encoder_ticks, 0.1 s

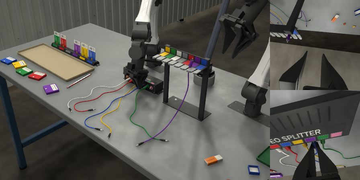R joints 36 1 124 39 98 29, 296 -134 31, 30 4 -95, -9 100 2, 10. L joints 4 -29 83 81 87 -1, 256 277 323, 70 -11 -71, 13 99 -2, 40. Camera 1131 826 769, -55 -66 -51, -76 65 -1
2452,2055,3461,2495,3163,2381,10,2097,1719,2996,2967,3036,2031,40

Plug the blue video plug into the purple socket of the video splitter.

2452,2055,3461,2506,3160,2383,5,2097,1719,2996,2967,3036,2031,40
